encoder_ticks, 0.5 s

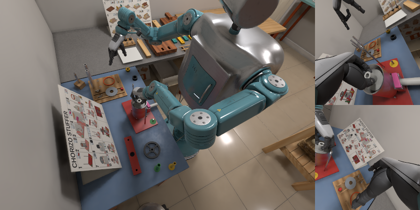R joints 26 43 5 120 59 -97 -2, 448 -331 261, 0 0 -100, 90 43 0, 69, tips 15 -11 124, 15 102 125, 6 44 74. L joints 94 10 -114 103 47 -42 60, 409 -87 145, 2 -1 -100, -54 84 -2, 15, tips 15 -32 124, 21 -61 125, 4 -63 125. Torso joints 350. Base. Camera 583 363 840, -31 -47 -83, -90 42 10
2339,2542,2110,3412,2717,948,2030,69,15,-11,124,15,102,125,6,44,74,3117,2162,755,3223,2583,1575,2727,15,15,-32,124,21,-61,125,4,-63,125,350,0,0,2048

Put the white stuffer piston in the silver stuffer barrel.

2302,2521,2087,3301,2679,1054,1925,35,16,13,111,16,77,108,6,44,74,3117,2161,754,3223,2583,1575,2727,24,15,-26,124,22,-67,125,4,-68,125,349,0,0,2048
